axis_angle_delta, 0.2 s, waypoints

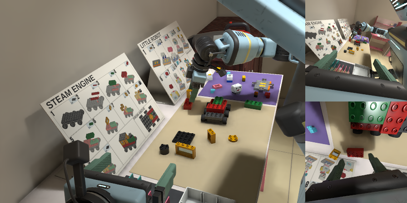R 602 -333 69, 33 -6 -94, -41 89 -19, 72. L 416 306 266, 18 -95 -24, -98 -19 0, 110. Base. Camera 182 586 577, 49 -73 -47, -85 -51 -10

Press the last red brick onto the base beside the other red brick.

right position: 1.6 -0.7 -1.6; rotation: 0.31 -0.17 -0.94 10.7
left position: 0.0 0.0 0.0
base: 0.1 0.0 0.0
